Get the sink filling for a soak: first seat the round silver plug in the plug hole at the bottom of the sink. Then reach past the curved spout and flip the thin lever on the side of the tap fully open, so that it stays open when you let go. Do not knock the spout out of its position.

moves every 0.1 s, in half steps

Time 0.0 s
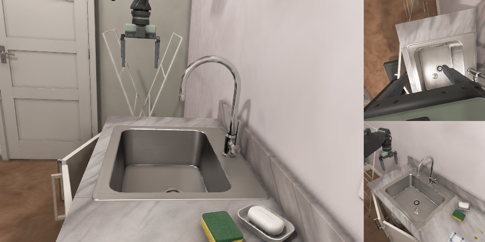C519 R464543533499600500599501515110e444476520

R500500500500500500460
R503500497498502499460
R509500491495506496460
R517498481493512492500
R526498472489516486462
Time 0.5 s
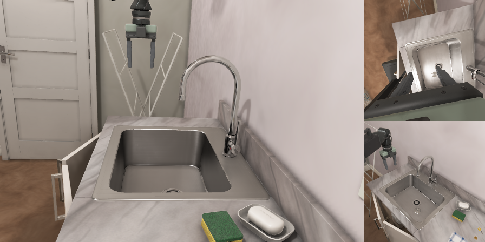C519 R466543531502600498599498511070e444476520

R532496464486522483500
R536492459485526480500
R539488458484528477500
R538486460484528477500
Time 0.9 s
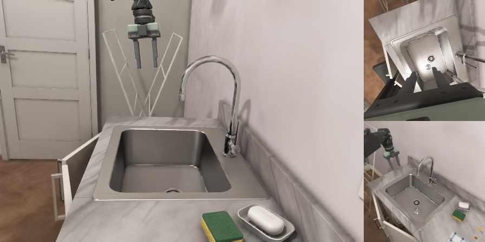C519 R474542523514598486599485494042e443476519

R535484461486528476500
R534482463489528475500
R532480464490526474500
R533478466492528474500
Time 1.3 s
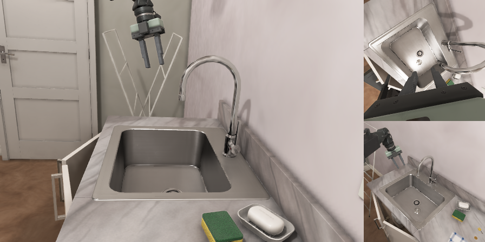C519 R481538515527593474591467476042e442476519

R528476471494528475500
R528476473494528473500
R525476474497528472500
R522474475499528473500
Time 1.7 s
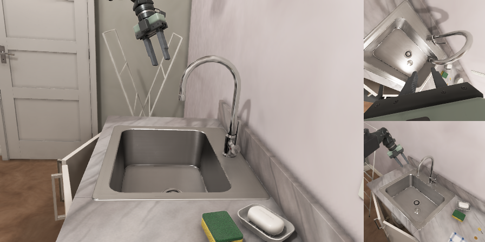C519 R487534509537586464577450460042e441476520

R521474477502528472500
R520474480503528473500
R517476481503528473500
R515478485505526474500
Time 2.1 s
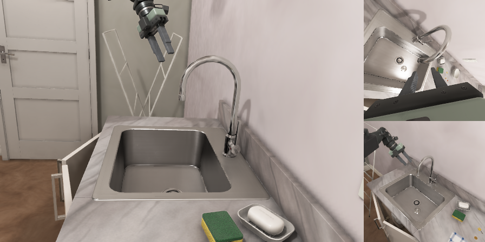C519 R491529505544579457556438445042e440476520

R515478487508526473500
R512480488510526474500
R509482489510526474500
R509482491511526474500
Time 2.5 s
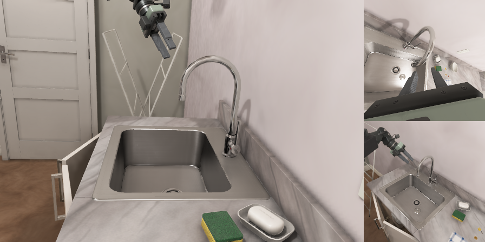C519 R494525502550573453532434432042e439476520

R508484493514526473500
R505486494514526473500
R502488495515526476500
R502488495517526477500
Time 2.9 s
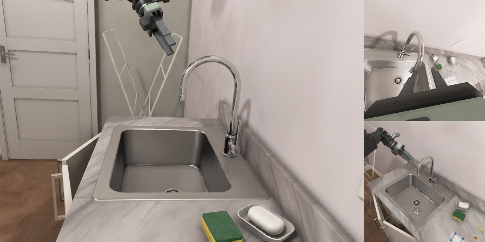C519 R495522501554568450506438422042e438476520

R502490496517524477500
R502490496517524477500
R501494498519524478500
R500494500521524477500
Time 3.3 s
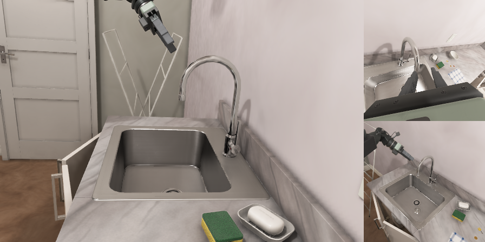C519 R495520500556566449482450415042e437476520

R498494499521524479500
R497494501521524479500
R497496501522524479500
R497498501522524479500
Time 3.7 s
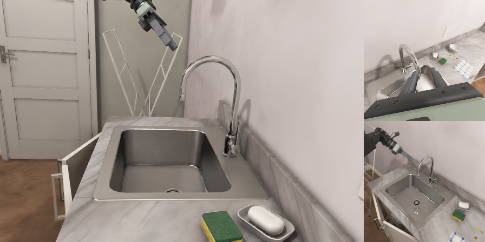C519 R495520500557565449460468414042e436476520

R496498500522524479500
R496500500521524479500
R497500503520522480500
R497500503518520484500
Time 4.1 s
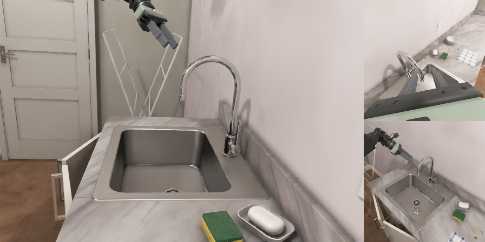C519 R494519500558564449442489419042e435476520

R497498501515516487500
R498498499510512492500
R498498499507508494500
hold
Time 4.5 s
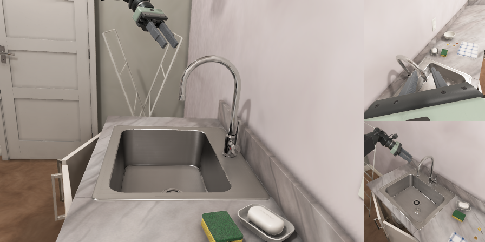C519 R494519500558564449434500425042e434476520

R499500502
hold
hold
R500502500
R500508500e501508498
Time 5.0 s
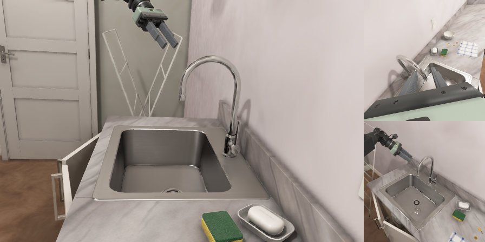C519 R494519501557564449434500425042e434476520

R500520500e501518498
R500532500e501532498
R500540500e501540498
R500548500e502544496
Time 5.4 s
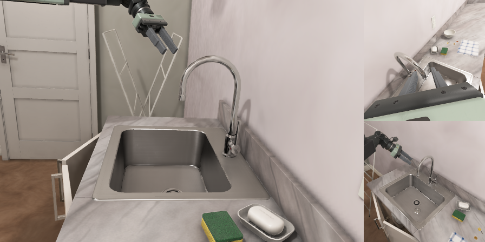C519 R494525501557564449434500425042e434482520

R500558500e504546495
R500558500e504546495
R500558500e503546497
R500552500e501546498
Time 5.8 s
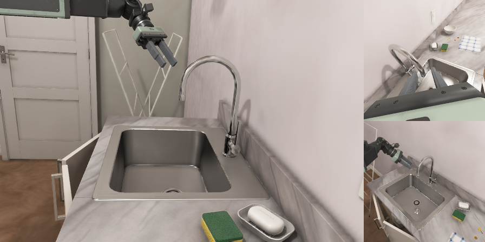C519 R494536501557566450434500425042e435492520

R500554500e501546498
R500554500e501546498
R500552500e501546498
R500550500e500546500
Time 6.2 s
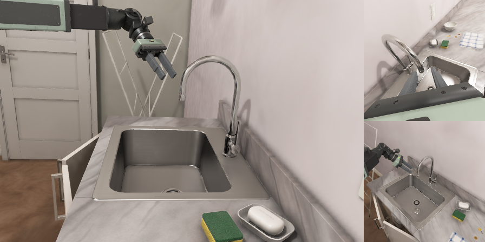C519 R494546501556566450434500425042e435502520

R500550500e500546500
R500550500e500546500
R500554500e501546498
R499552502e500546500
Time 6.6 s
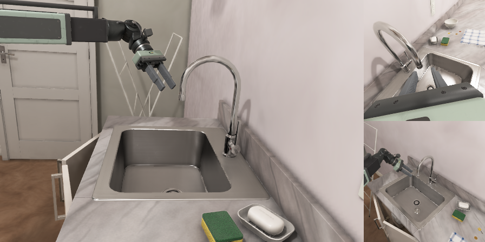C519 R494556501557566450434500425042e435512520

R500552500e500546500
R500550500e498546499
R500552500e501546498
R500554500e501546498
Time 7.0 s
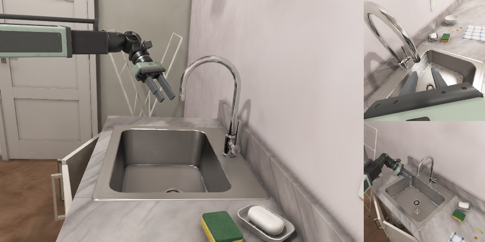C519 R494566501557565450434500425042e435522520

R500552500e501546498
R500546500e497546501
R499540502e495546502
R499530502e495536502
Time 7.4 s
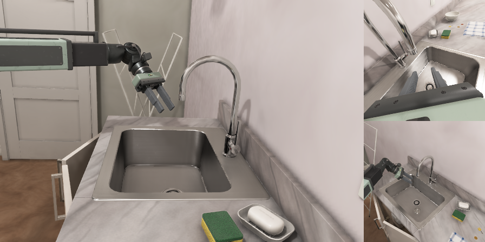C519 R494576501557565449434500425042e435532520

R500516500e498518499
hold
hold
hold
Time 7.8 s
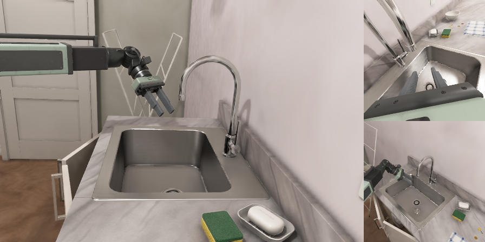C519 R494578501558564449434500425042e434535520

R500504500
R500512500e498510499
R500522500e498522499
R500532500e498530499
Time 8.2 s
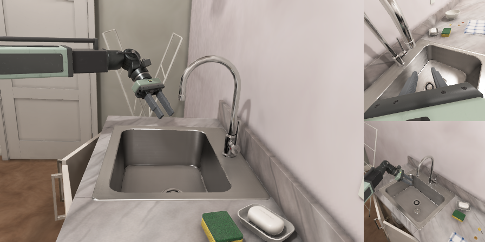C519 R494581501557564449434500425042e434537520

R500542500e499540497
R500550500e501546498
R500558500e502546496
R500558500e504546495
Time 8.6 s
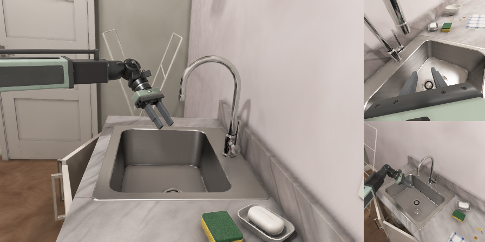C519 R494591501557565450434500425042e435546520

R500556500e502546496
R499552502e501546498
R500550500e498546499
R500554500e501546498
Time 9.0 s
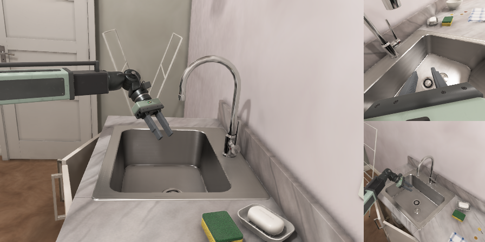C519 R494601501557565450434500425042e435556520

R500554500e501546498
R500552500e499546497
R500552500e498546499
R500552500e498546499
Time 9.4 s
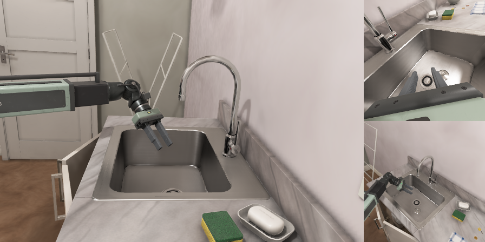C519 R494611501557566450434500425042e435566520

R500554500e499546497
R498552499e498546499
R500550500e498546499
R499550502e500546500
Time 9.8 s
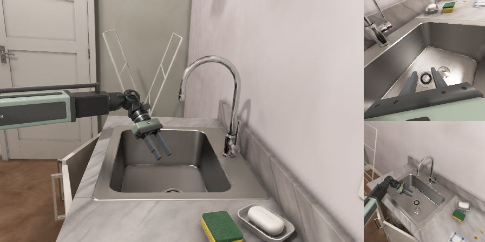C519 R494621501557565450434500425042e435576520

R499552502e500546500
R500552500e501546498
R500552500e501546498
R500548500e498546499
